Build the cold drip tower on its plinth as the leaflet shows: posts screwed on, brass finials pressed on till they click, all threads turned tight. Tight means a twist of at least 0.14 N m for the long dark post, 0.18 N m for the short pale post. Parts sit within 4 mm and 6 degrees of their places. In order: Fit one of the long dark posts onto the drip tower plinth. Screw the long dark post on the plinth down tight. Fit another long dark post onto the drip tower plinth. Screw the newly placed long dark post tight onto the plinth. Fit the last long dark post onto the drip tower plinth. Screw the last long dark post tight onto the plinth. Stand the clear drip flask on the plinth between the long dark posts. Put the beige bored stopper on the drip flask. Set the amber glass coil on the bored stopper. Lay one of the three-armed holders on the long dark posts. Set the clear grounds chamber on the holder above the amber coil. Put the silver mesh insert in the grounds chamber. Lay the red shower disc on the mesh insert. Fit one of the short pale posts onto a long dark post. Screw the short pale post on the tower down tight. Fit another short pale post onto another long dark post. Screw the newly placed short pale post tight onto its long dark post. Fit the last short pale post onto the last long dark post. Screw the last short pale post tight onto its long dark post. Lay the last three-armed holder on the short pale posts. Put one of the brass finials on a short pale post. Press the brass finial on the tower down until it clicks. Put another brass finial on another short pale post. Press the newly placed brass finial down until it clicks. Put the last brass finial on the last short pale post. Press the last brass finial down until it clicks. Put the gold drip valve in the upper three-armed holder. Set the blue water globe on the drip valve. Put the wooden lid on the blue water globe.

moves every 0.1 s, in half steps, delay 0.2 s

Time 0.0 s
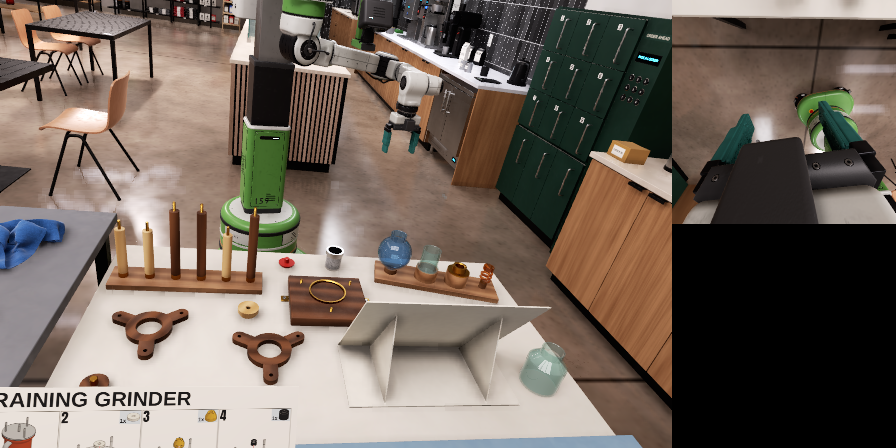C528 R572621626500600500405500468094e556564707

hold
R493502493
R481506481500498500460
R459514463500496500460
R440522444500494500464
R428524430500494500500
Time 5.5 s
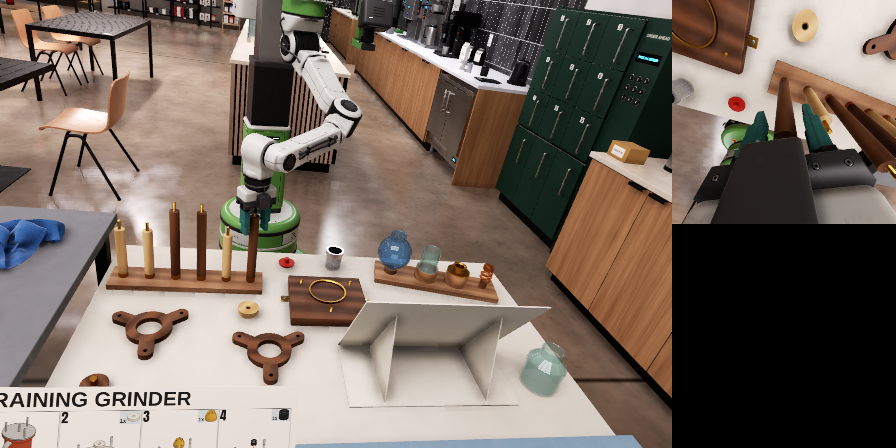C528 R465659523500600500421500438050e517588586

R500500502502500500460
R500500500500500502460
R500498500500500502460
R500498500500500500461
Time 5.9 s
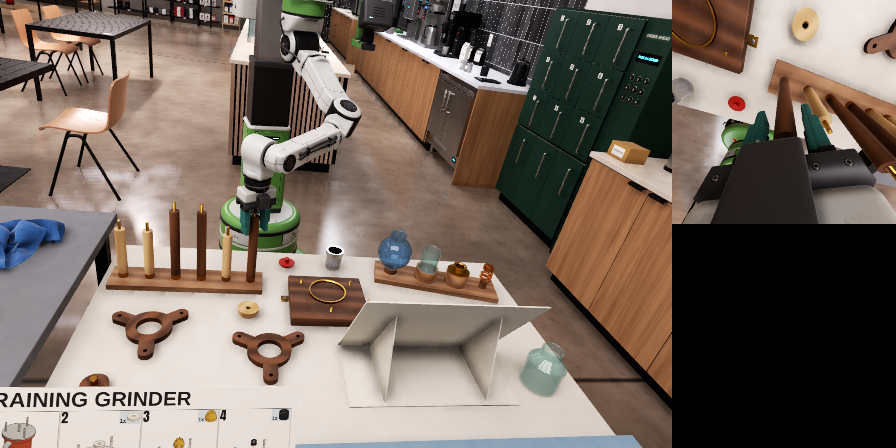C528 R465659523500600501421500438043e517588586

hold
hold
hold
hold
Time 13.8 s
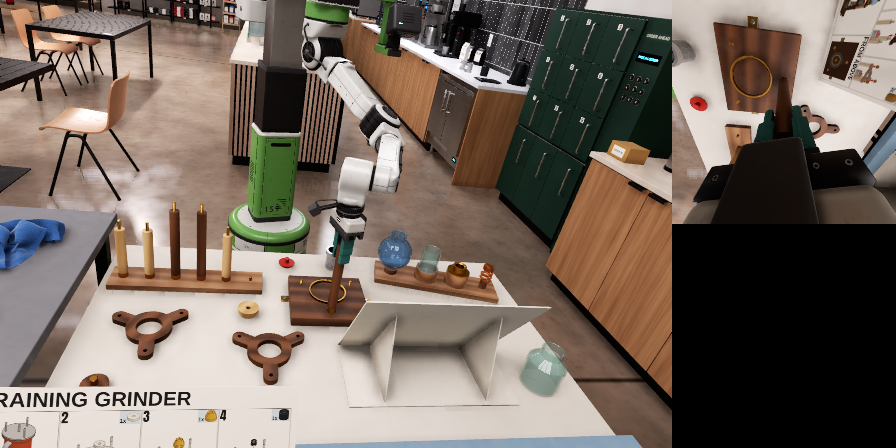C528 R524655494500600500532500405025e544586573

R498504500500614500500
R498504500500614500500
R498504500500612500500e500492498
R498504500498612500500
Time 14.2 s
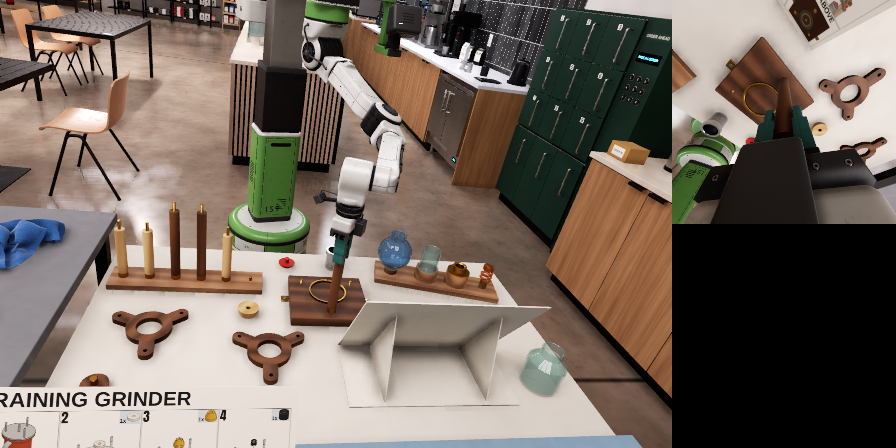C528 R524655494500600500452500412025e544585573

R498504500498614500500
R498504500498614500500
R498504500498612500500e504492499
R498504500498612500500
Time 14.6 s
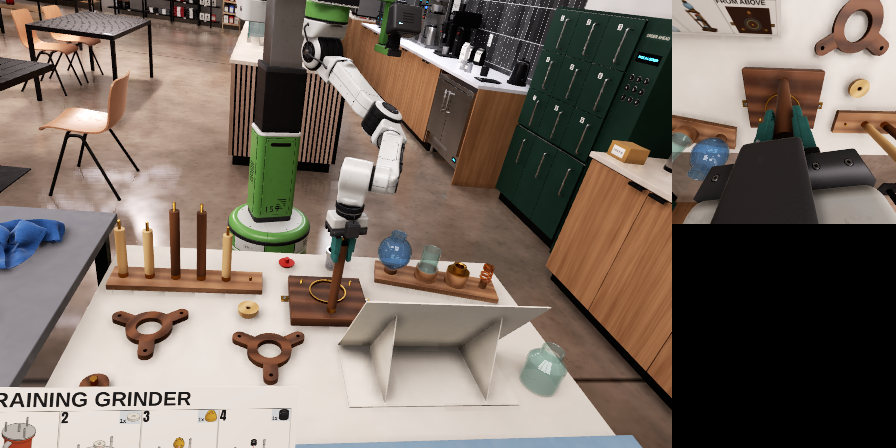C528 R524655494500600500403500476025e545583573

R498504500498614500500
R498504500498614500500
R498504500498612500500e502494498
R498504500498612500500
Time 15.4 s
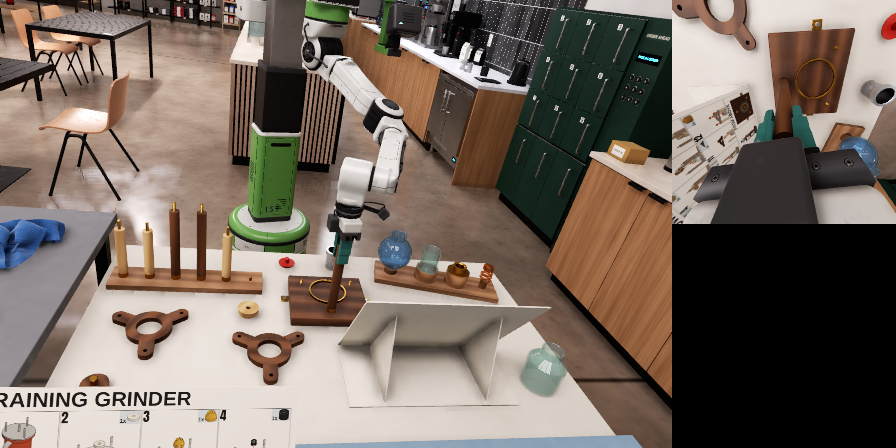C528 R524655494500600500484500599025e545581572

R498504500500612500500
R500504500500614500500
R500504500500606500510e500494498
R498504500500568500500
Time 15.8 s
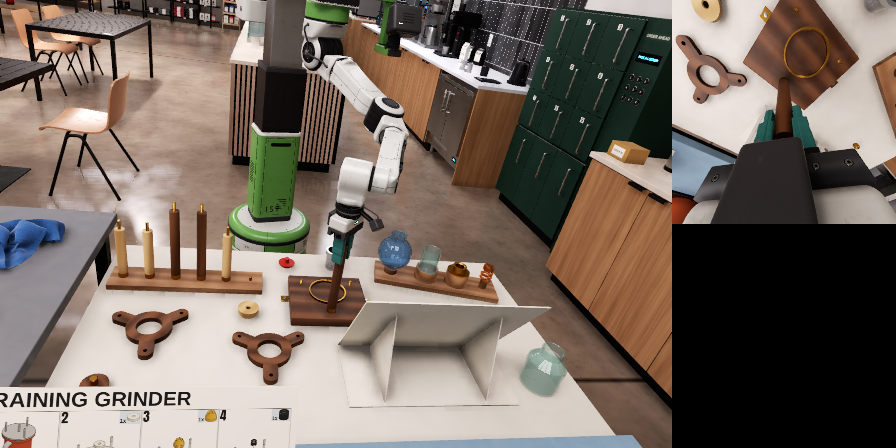C528 R524655494500600500562500579025e545580572

hold
hold
R502500500500492500500
R502500500500454500500
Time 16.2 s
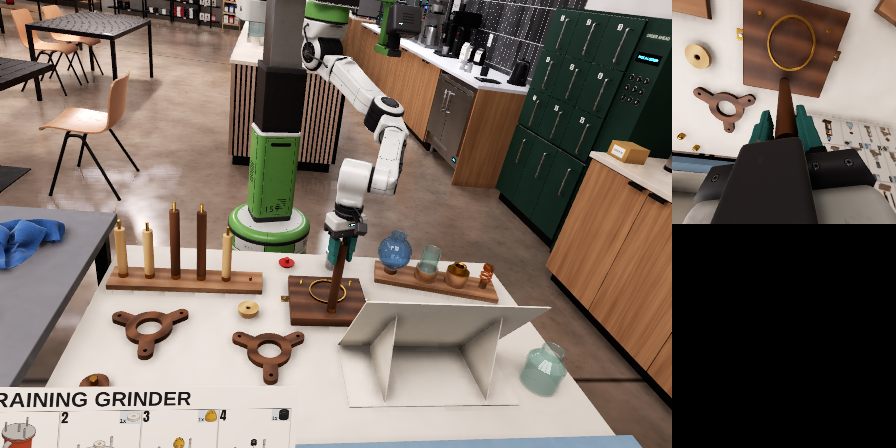C528 R524656494500600500588500548035e545579571

R500500502500414500500
R498498502500394500500e502500502
R500498500500390500500
R500498498500388500500
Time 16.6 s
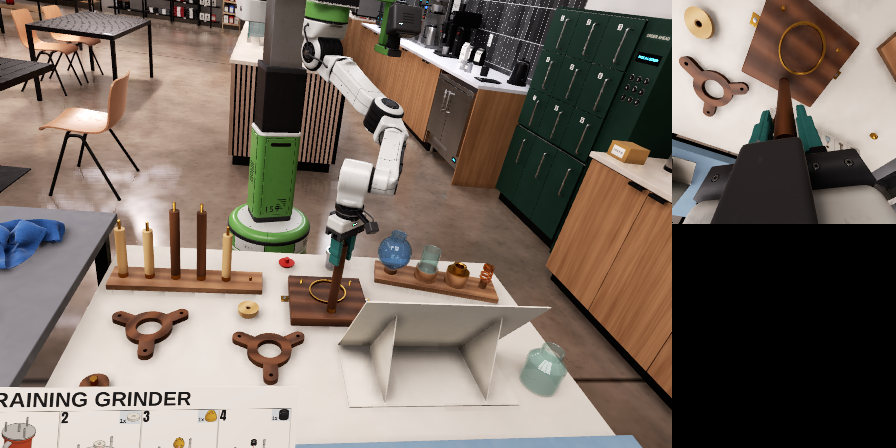C528 R524656494500600500560500580035e545580572

R500500500500388500500
R500500502500388500500e502502502
R500498502500388500500
R500498500500388500500
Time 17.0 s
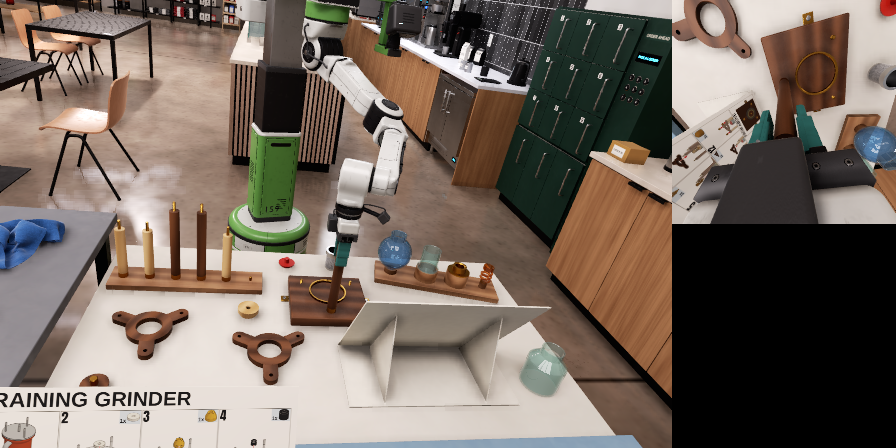C528 R524656494500600500481500598035e545581572

R500500500500390500500
R500500500500390500500e500502500
R500498500500388500500
R500498500500388500500
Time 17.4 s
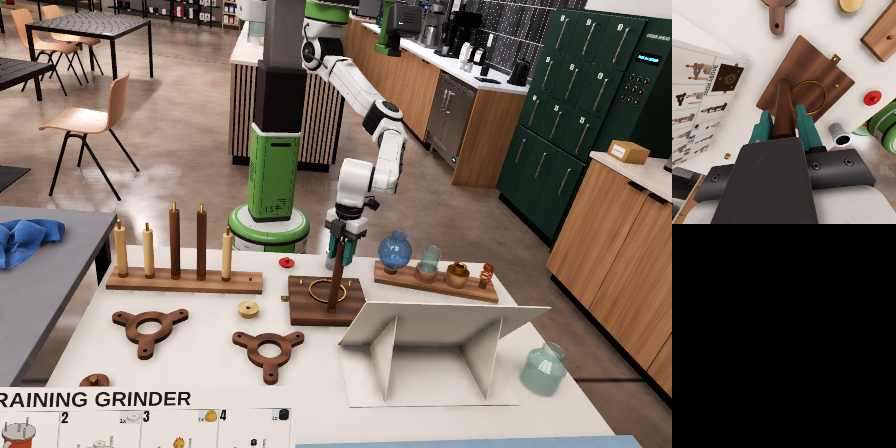C528 R524656494500600500415500553035e545582572

R500500500500388500500
R500500502500388500500e498504500
R500498502500390500500
R500498500500390500500
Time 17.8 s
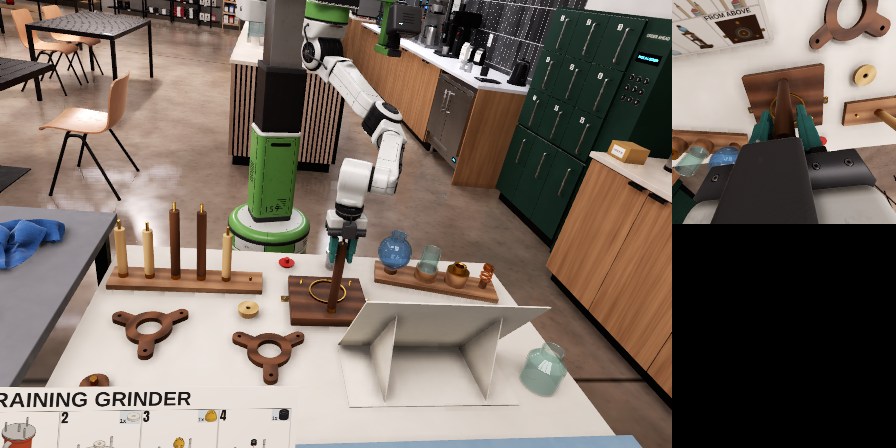C528 R524656494500600500404500473035e545583573

R500500500500388500500
R500498500500388500500e498504500
R500498502500390500500
R500500500500390500500
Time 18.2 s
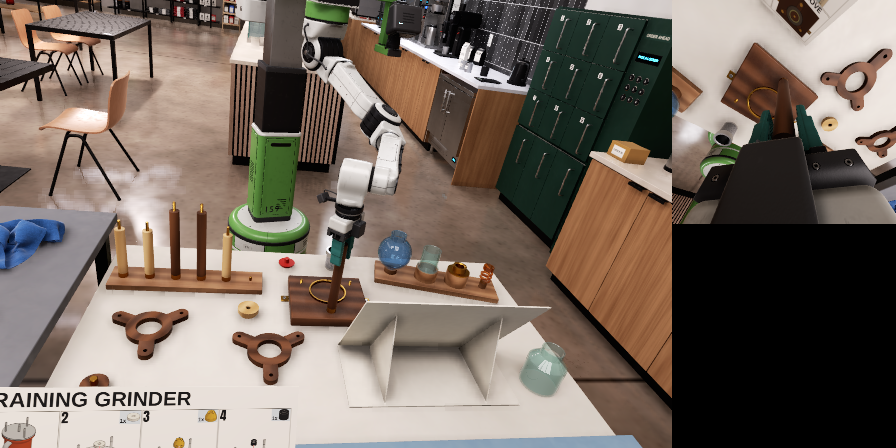C528 R524656494501600500455500411035e544585573

R498500500500388500500e497504504
R498500500500388500500
R500498500500396500500
R500500502500434500500
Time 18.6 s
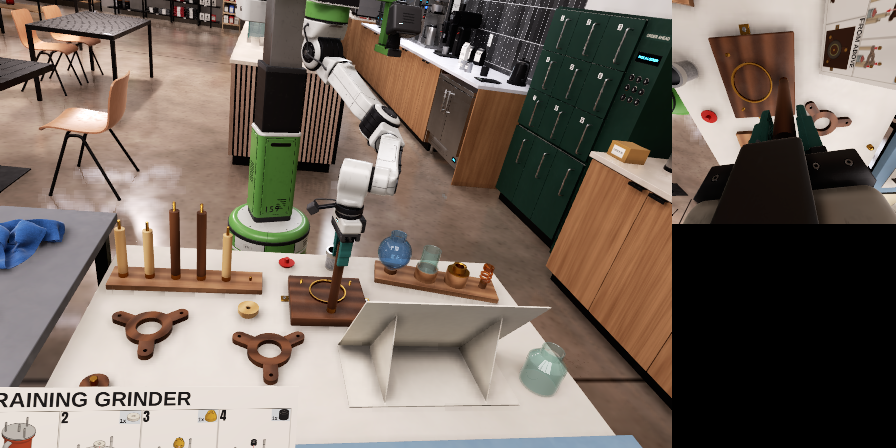C528 R524656494500600501535500406035e544586573

hold
hold
R500498500500500500465
hold
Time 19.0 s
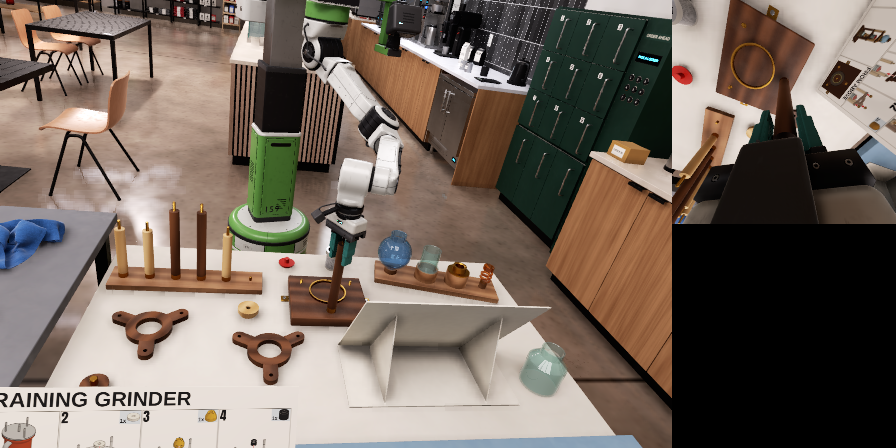C528 R524656494500600501568500427035e543587574

hold
hold
hold
hold
hold
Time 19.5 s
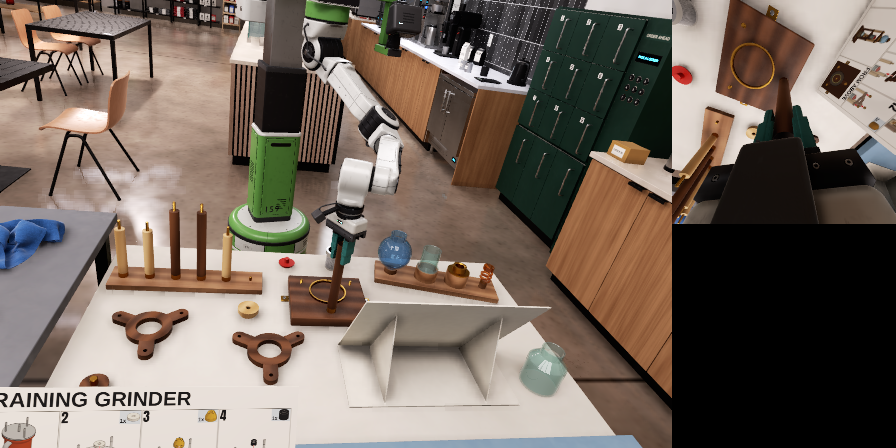C528 R524656494500600501568500427025e543587573

hold
R500500500500546500500
R500500500500592500500e504490499
R500500500500610500500
R500500500500612500500
R500500500500612500500e504490499
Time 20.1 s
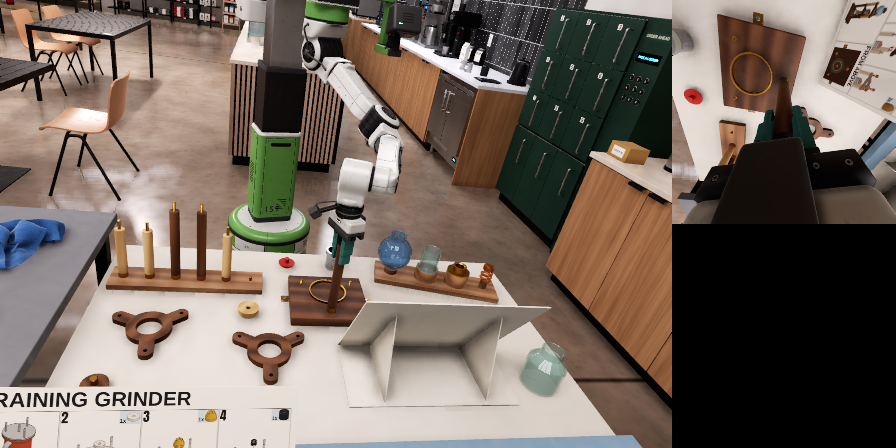C528 R524656494500600501541500409025e544586573

R500500500500610500500
R500500500500610500500
R500500500500612500500
R500500500500612500500e502490498
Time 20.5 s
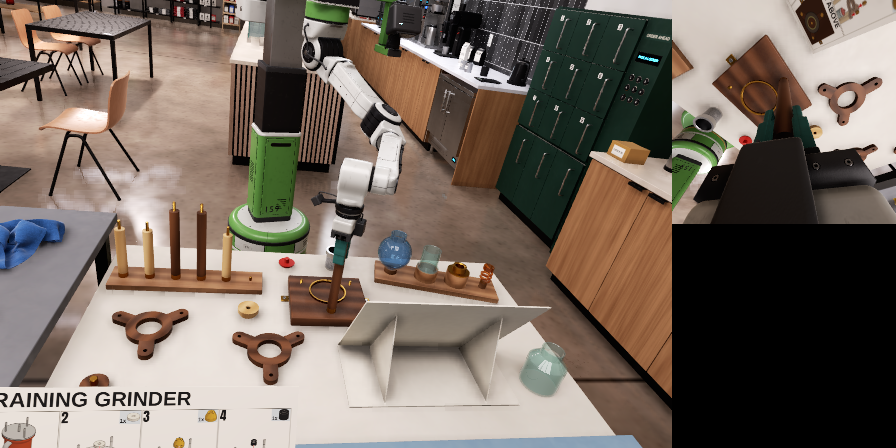C528 R524656494500600500461500408025e544585573

R498500500500612500500
R498500500500612500500
R498500500500612500500
R498500500500612500500e503490496
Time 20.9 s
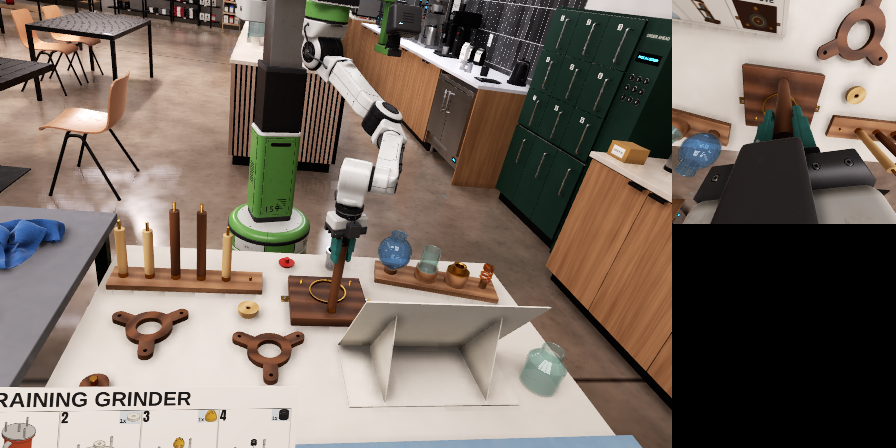C528 R524656494500600500406500467025e545583573

R498500500500612500500
R498500500500610500500
R498500500500610500500
R498500500500612500500e500492498
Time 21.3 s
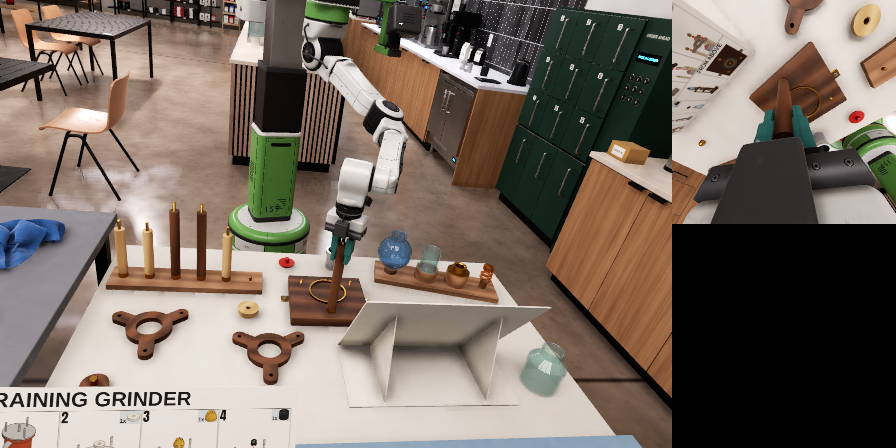C528 R524656494500600500412500547025e546582572

R498500500500612500500
R498500500500612500500
R498500500500612500500e500494500
R498500500500612500500
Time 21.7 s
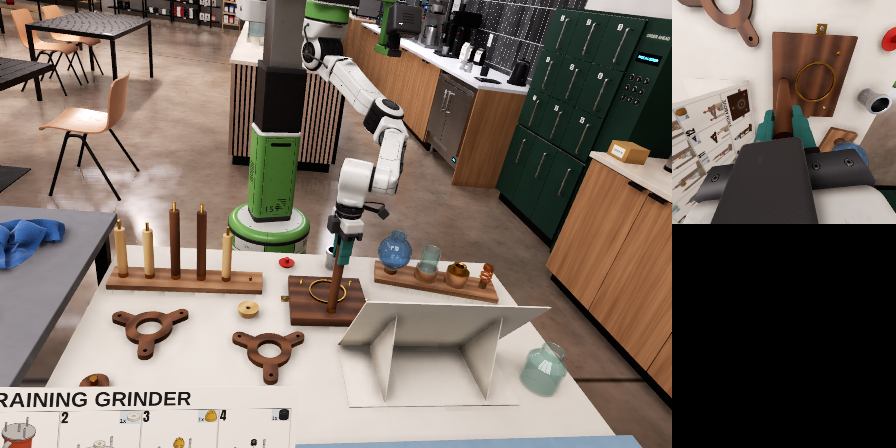C528 R524656494500600500474500597025e546581572

R498500500500612500500
R498500500500612500500e500494500
R498500500500604500510
R498500500500566500500
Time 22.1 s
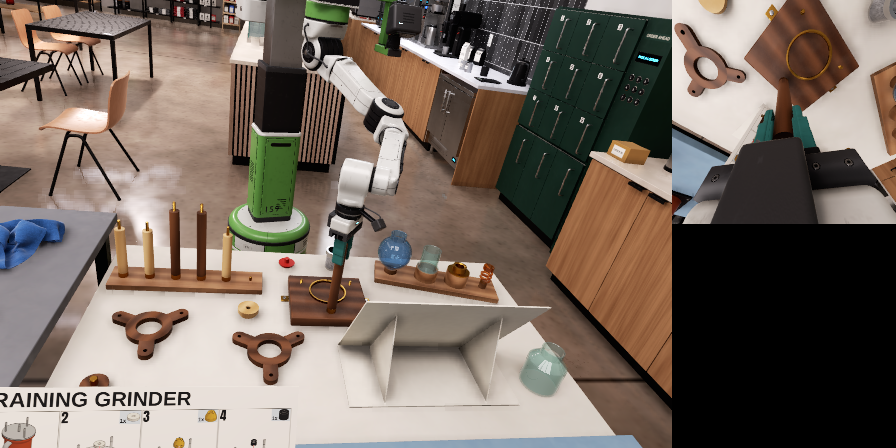C528 R524656494500600500554500584025e545580572

hold
hold
R500500500500492500500
R500500500500454500500
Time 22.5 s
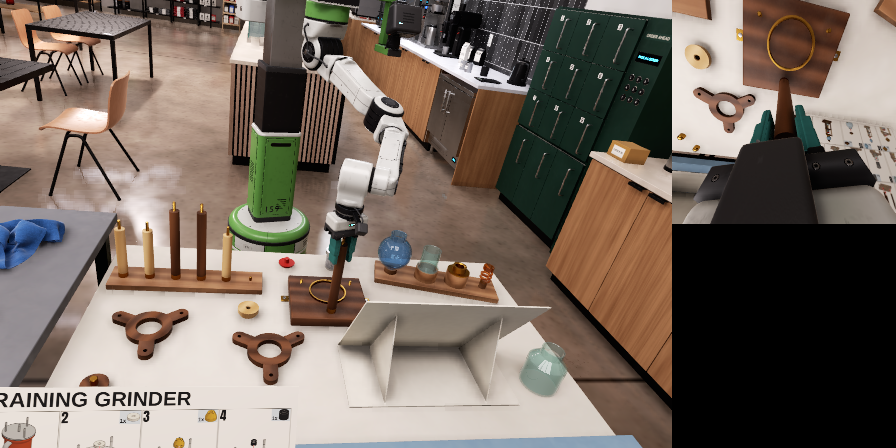C528 R524656494500600500588500548035e545579571

R500498500500412500500e502500502
R500498502498392500500
R500498500500390500500
R500500500500388500500e500502502
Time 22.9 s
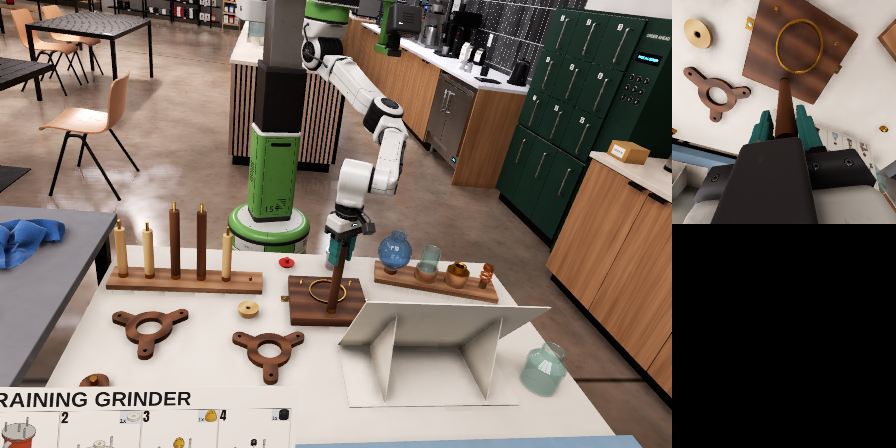C528 R524656494500600500567500574035e545580571

R500500500500388500500
R502498502500388500500
R500500502500388500500e500504502
R500500500500390500500
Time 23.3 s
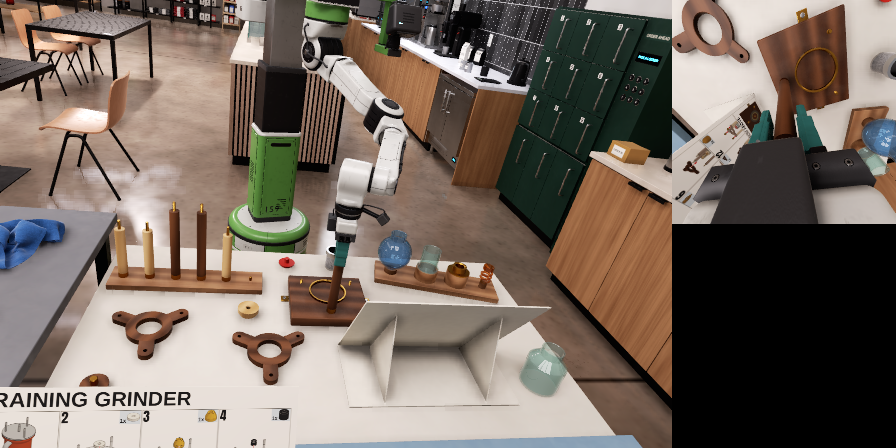C528 R524656494500600500492500600035e545581572

R500498500500390500500
R500498500500388500500e500504502
R500498500500388500500
R500498500500388500500
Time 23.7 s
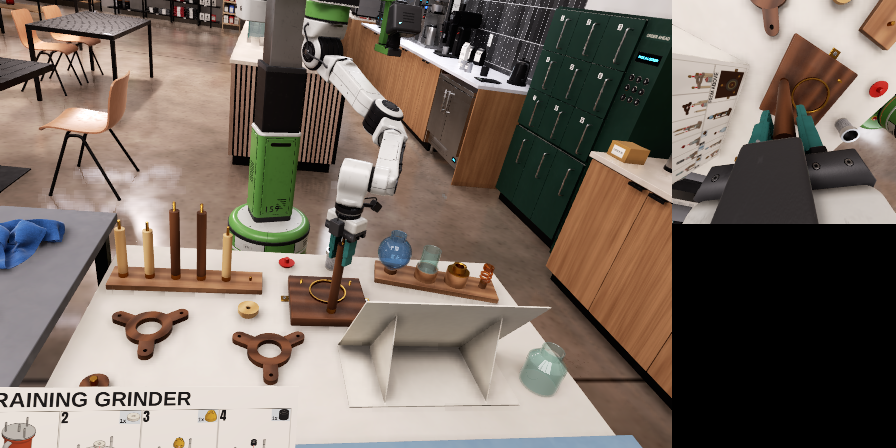C528 R524656494500600500421500561035e545582572

R500500502500388500500e498504500
R500500502500390500500
R500498500500390502500
R500500500500388502500e498506500
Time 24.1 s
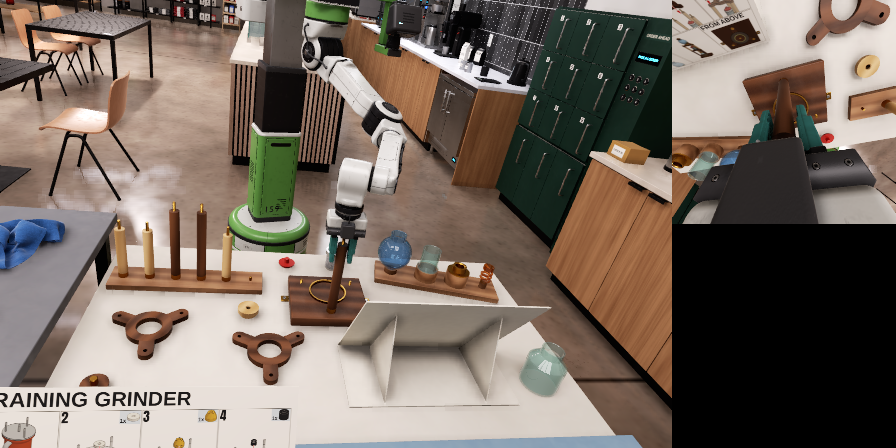C528 R524656494501600500401501483035e545583573

R500500500500388500500
R500498500500390500500
R500498500500390500500
R500500502500388500500e498504500
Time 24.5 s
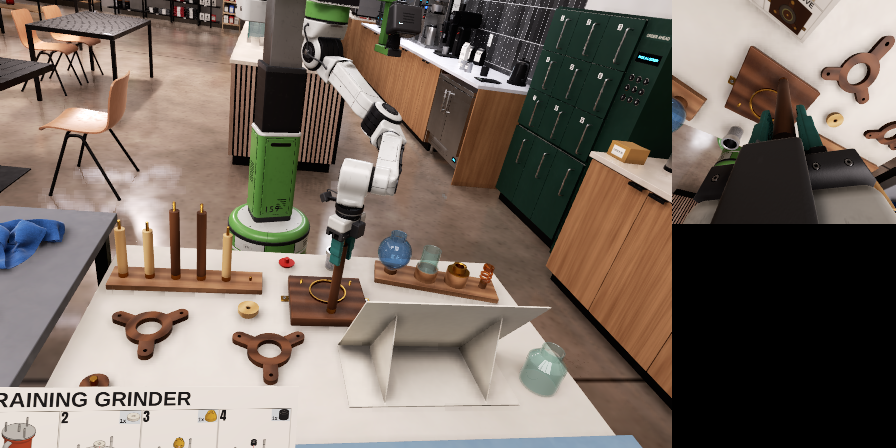C528 R524656494500600500446500416035e545584573

R498500502500388500500
R500498500500388500500
R500500500500396500500
R500500500500434500500
